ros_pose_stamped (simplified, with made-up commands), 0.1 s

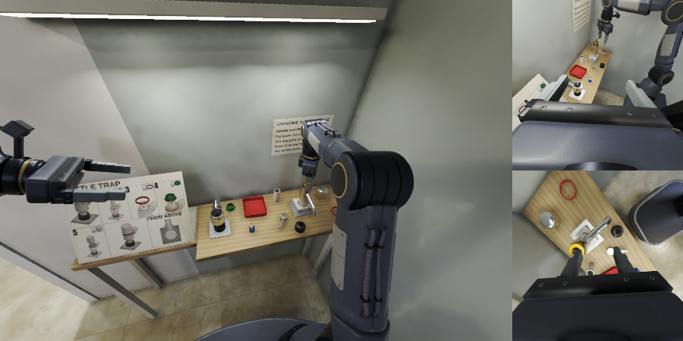R 524 -316 223, -5 -11 -99, -84 55 -2, 58. L 398 237 425, 24 -87 -43, -94 -32 12, 110. Base. Camera 57 -14 684, 77 -14 -62, -17 -98 0
right_pose: {position: {x: 0.5237, y: -0.3164, z: 0.2232}, orientation: {x: 0.475, y: -0.878, z: 0.039, w: 0.047}}
right_gripper: {position: 0.0578}
left_pose: {position: {x: 0.3981, y: 0.2366, z: 0.4248}, orientation: {x: 0.705, y: -0.465, z: 0.403, w: 0.354}}
left_gripper: {position: 0.1100}
base: {forward: 0.0000, left: 0.0000, turn_left: 0.000}

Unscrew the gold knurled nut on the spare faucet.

right_pose: {position: {x: 0.5563, y: -0.3328, z: 0.2256}, orientation: {x: 0.344, y: -0.939, z: 0.012, w: 0.015}}
left_pose: {position: {x: 0.3982, y: 0.2367, z: 0.4247}, orientation: {x: 0.704, y: -0.465, z: 0.403, w: 0.353}}
base: {forward: -0.0001, left: 0.0001, turn_left: 0.000}
